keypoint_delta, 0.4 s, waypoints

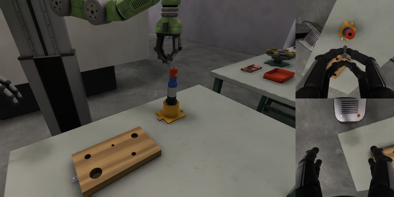R -499 258 420, 0 100 0, 95 0 31, 126, tips 18 -74 147, 18 74 147, -18 74 147, -18 -74 147. L 76 186 625, 0 100 -1, 91 0 -41, 4, tips 18 10 147, 18 -10 147, -18 -7 146, -18 4 146. Base. Camera 497, -1 51 86, 100 1 0

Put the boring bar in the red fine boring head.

L529500526497500504505500500t500486494i500522490m500518491r500482490 B500500500
